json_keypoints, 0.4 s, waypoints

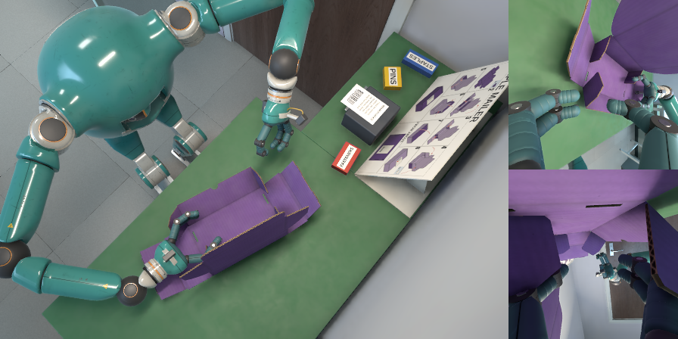R 546 -116 72, 2 99 -16, -100 3 7, 72, tips 0 -45 145, 12 44 146, -12 44 146. L 534 142 130, 38 -57 -73, -1 -79 62, 34, tips 0 26 129, 12 -25 131, -12 -25 131. Base. Camera 817 -140 1159, -26 20 -95, 70 71 -4
{"right": {"points": [543.9, -234.0, 90.9, 592.2, -117.0, 68.6, 500.3, -114.1, 75.4], "thumb": [0.0, -45.1, 145.4], "index": [11.5, 44.0, 146.4], "middle": [-11.5, 44.4, 146.0]}, "left": {"points": [489.4, 210.8, 217.4, 534.0, 120.5, 146.7, 534.8, 163.0, 113.6], "thumb": [0.0, 26.1, 129.1], "index": [11.5, -25.1, 130.8], "middle": [-11.5, -24.7, 130.9]}, "base": [0.0, 0.0, 0.000]}

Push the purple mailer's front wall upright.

{"right": {"points": [543.4, -233.9, 83.4, 590.5, -116.5, 61.4, 499.5, -113.9, 70.7], "thumb": [0.0, -44.1, 145.6], "index": [11.5, 43.2, 146.9], "middle": [-11.5, 44.3, 146.1]}, "left": {"points": [430.0, 123.6, 203.0, 496.3, 51.7, 129.5, 479.2, 83.7, 98.3], "thumb": [0.0, 22.8, 129.8], "index": [11.5, -21.8, 129.7], "middle": [-11.5, -21.6, 129.8]}}
